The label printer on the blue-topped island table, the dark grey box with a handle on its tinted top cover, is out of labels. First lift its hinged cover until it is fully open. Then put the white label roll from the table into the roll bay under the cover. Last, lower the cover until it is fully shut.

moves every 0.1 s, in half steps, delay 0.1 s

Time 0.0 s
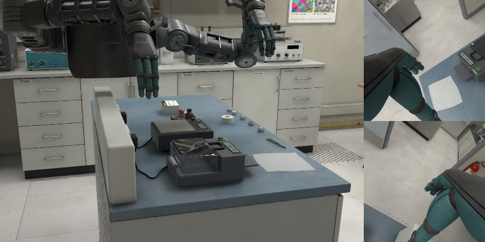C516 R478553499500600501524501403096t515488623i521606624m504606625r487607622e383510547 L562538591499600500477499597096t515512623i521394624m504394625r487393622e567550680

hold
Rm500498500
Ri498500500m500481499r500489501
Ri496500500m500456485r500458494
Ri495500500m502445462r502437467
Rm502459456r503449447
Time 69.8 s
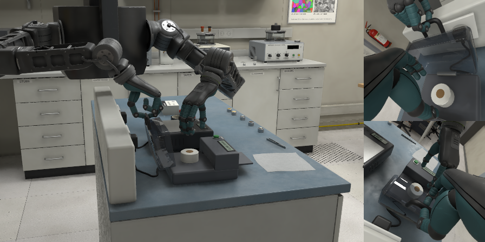C516 R474582530500600500598500522000t518536605i519556608m506545562r489543556e362539532 L509587541498600497565503576069t515495625i521411626m504411626r488411622e547573640

R514494504 L582468555
R532486508 L586480555
R555482513 L589484557
R573482516e571488497 L589486559
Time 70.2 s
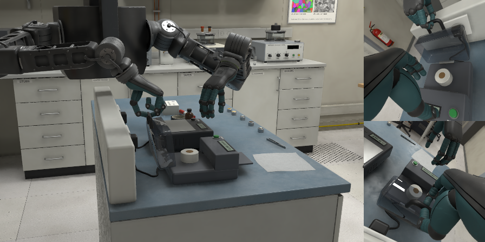C516 R477581531500600500598500522000t518536605i519556608m506545562r489543556e365538531 L525579552498600497565503576069t515495625i521411626m504411626r488411622e553568651

R584488518e578488501 L582486555
R587498519e584490505 L573488547
R587510519e586500511 L556490536
R587520519e582508517 L538494525
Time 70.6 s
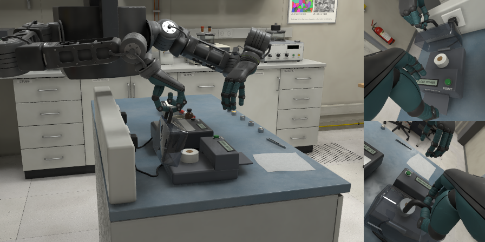C516 R493579534499600500598501522000t518537604i518557609m506545562r489543556e381536531 L542576564498600497565503576069t515495625i521411626m504411626r488411622e557563663

R582528519e577510521 L519498513
R577536516e572516524 L508500504
R573546516t501506499i503489493e568520528
R568556515e565524531
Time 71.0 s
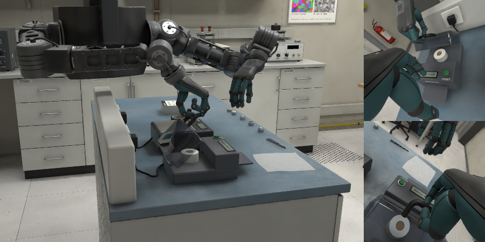C516 R510585538499600500598501522000t518537604i518557609m506545562r489543556e398538536 L547575567498600497565503576069t515495625i521411626m504411626r488411622e558561667

R557562512e557528531
R546566512e546530531 L500500500501500502500
R530556509
R519542506
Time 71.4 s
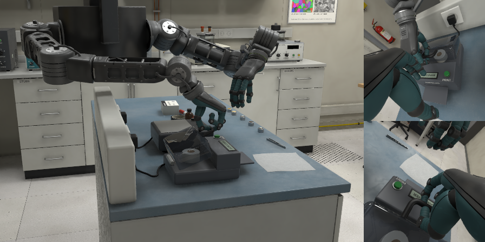C516 R522597541499600500598501522000t519538603i524557610m506545562r489543556e410544543 L547575567498600497565503576069t515495625i521411626m504411626r488411622e558561667

R512530504t500504501i497489491
R508524504
R503518501
hold
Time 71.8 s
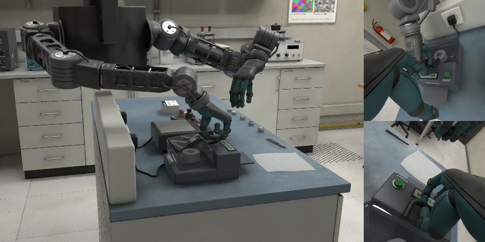C516 R526604542499600500598501522000t518538604i523557611m506545562r489543556e414547546 L547575567498600498565503576069t515495625i521411626m504411626r488411622e558561666

Rt502505499i498488490 L498500501
hold
hold
hold
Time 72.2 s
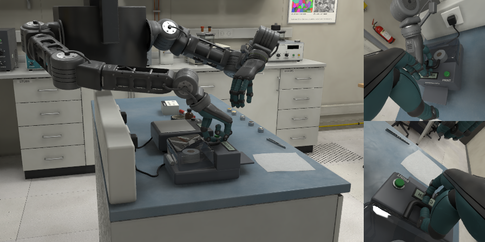C516 R526604542499600500598501522000t518537605i520557610m506545562r489543556e415547546 L547575567498600498565503576069t515495625i521411626m504411626r488411622e558561667

Rt501503499i500493495
Rt500501500i500499500
R494504496t500498500i500502500
Rt501496500i501504500
Rt500492501i500507499m500499502r500499502
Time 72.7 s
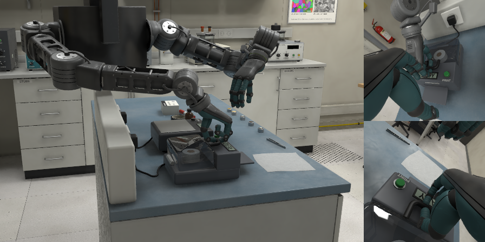C516 R526605542500600500598500522001t517537605i519560610m506545562r489543556e415548546 L547575567498600498565503576069t515495625i521411626m504411626r488411622e558561667

R497502497t500491502i499506498m500499506r500499505
Rt500491502i499503498
Rt500493502i499499498m500500506r501499505
R497498499t500494502i499498499m500500506r501499505
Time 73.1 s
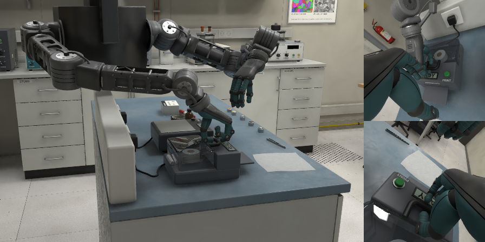C516 R526604542500600500598500522011t517529605i518566608m506544568r489542560e414548546 L547575567498600498565503576069t515495625i521411626m504411626r488411622e558561666

R496484501m500499505r500499505
R490476501r500499503
R478476499t500503499m500500502
R471490495t500506498r500500501
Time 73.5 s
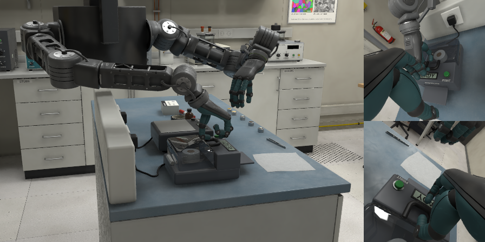C516 R525601542500600500598500522015t517524607i518564608m506543573r490540565e413546545 L547575567498600498565503576069t515495625i521411626m504411626r488411622e558561666

R473510496t500506499
R483524499
R492528501
R496524501e500508500
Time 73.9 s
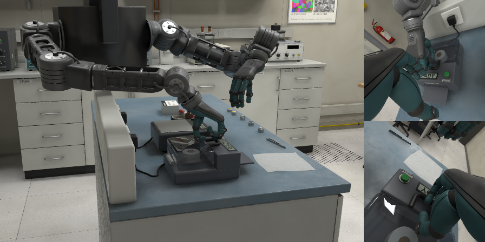C516 R520603542500600500598500522009t517530606i518564607m506544574r490540566e408547542 L547575567497600498565503576069t515495625i521411626m504411626r488411622e558561666

R496526499e498506501
R494528500i500500502e501506502
Rt500498501i500500501
Rt500501500i500497499m500500498r500500498
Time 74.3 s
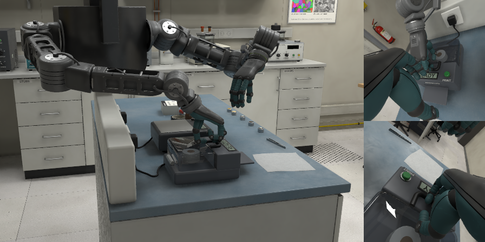C516 R521605542501600500598499522007t518532605i518563607m506544574r490540566e408548542 L547575567498600498565503576069t515495625i521411626m504411626r488411622e558561666

Rt500506499i501493498m500500497r500500497
Rt500507498i501493498m500500497
R496512501t500504500i500496499
R497496503t500494503i499505503m500500501r500500501
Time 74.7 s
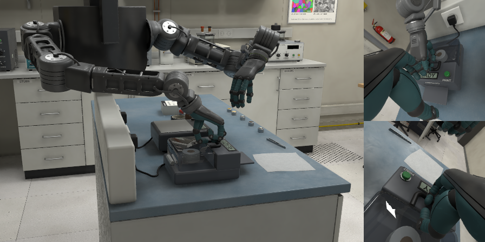C516 R521605541501600500598499522000t518537603i519559605m506544571r490540563e408548542 L547575567498600498565503576069t515495625i521411626m504411626r488411622e558561667

R497480503t498481507i497516505m500500502r500500502
R501464502t498478505i497520505m500500502r500500503
R499444498m500500502
R491424497t499492500r500500501
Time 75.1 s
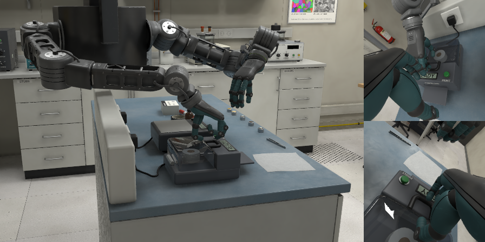C516 R520600542500600500598500522027t516518609i516576610m506544573r490540566e408546542 L547575567498600498565503576069t515495625i521411626m504411626r488411622e558561666

R479412494e481454481
R470410493e468452479
R466424493
R471444495
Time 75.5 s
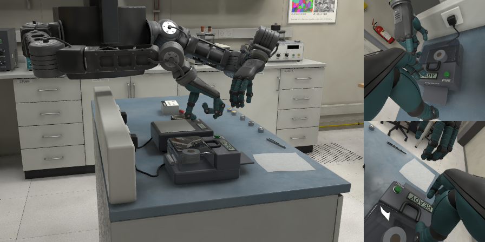C516 R516583540500600500598500522033t515513609i515580610m506544574r490540566e404538538 L547575567497600498565504576069t515495625i521411626m504411626r488411622e558561666

R482466496
hold
R498496501
hold
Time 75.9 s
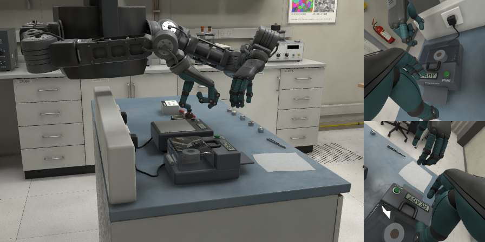C516 R512576540500600500598500522033t515513609i515580610m506544574r490540566e400535536 L547575567498600498565503576069t515495625i521411626m504411626r488411622e558561666

R500500500
hold
hold
hold
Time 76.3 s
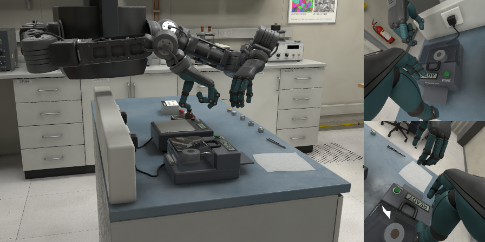C516 R512576540500600500598500522033t515513609i515580610m506544574r490540566e400535536 L547575567498600498565503576069t515495625i521411626m504411626r488411622e558561666

hold
hold
hold
hold
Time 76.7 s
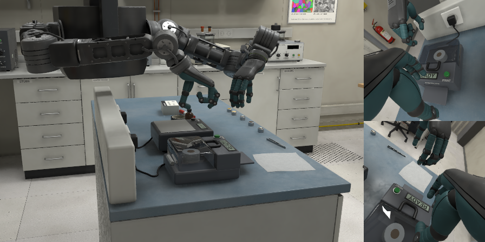C516 R512576540500600500598500522033t515513609i515580610m506544574r490540566e400535536 L547575567498600498565503576069t515495625i521411626m504411626r488411622e558561666

done
